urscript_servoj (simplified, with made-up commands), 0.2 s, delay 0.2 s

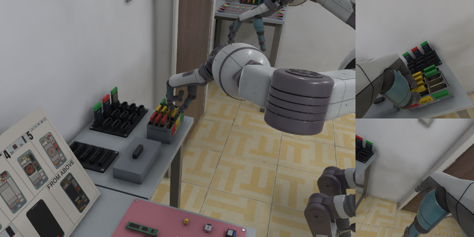R joints 140 36 -81 130 72 -98 91, 601 -5 240, 0 0 -100, 100 0 0, 119, tips 21 -14 152, 30 130 154, 6 130 155. L joints -2 106 33 131 49 -70 89, 664 399 107, 13 5 -99, -90 -41 -14, 3, tips 21 -42 153, 24 -76 155, 9 -55 79. Torso joints 286. Base. Camera 84 1313 738, 45 -72 -53, -83 -55 4
right: servoj([2.4385, 0.6313, -1.4140, 2.2603, 1.2649, -1.7075, 1.5832])
right: rq_move(0)
right: set_thumb([0.021, -0.014, 0.152])
right: set_index([0.030, 0.130, 0.154])
right: set_middle([0.006, 0.130, 0.155])
left: servoj([-0.0373, 1.8554, 0.5774, 2.2851, 0.8580, -1.2131, 1.5495])
left: rq_move(248)
left: set_thumb([0.021, -0.042, 0.153])
left: set_index([0.024, -0.076, 0.155])
left: set_middle([0.009, -0.055, 0.079])
set_torso([0.286])
set_base([0.000, 0.000, 0.0000])

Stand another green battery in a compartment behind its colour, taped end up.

right: servoj([2.4379, 0.6312, -1.4146, 2.2592, 1.2641, -1.7069, 1.5822])
left: servoj([-0.0327, 1.9293, 0.6013, 2.1177, 1.0080, -1.1336, 1.4277])
left: rq_move(245)
left: set_thumb([0.021, -0.041, 0.153])
left: set_index([0.023, -0.076, 0.155])
left: set_middle([0.008, -0.055, 0.090])
